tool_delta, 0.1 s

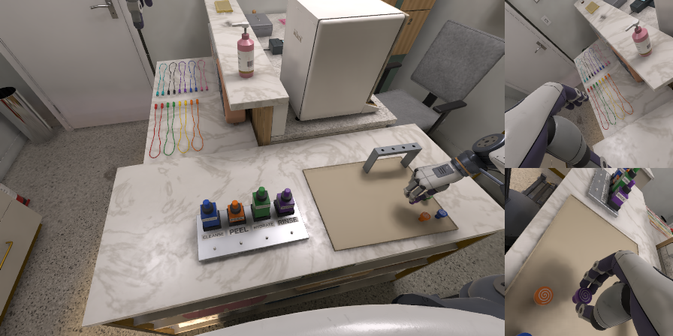R 533 619 383, 1 100 0, -100 1 -3, 18, tips 15 30 124, 24 64 125, 6 62 125, -9 40 61, -21 39 55. L -195 126 465, 0 100 0, 20 0 -98, 96, tips 15 12 123, 21 -106 124, 4 -106 125, -13 -107 122, -28 -104 102. Base. Camera 685, 0 77 63, 100 0 0

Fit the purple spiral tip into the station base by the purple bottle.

R511548486500500500485t500512497i499494498m500495498r499500497l500501498 L500501500500500500500 B500500500
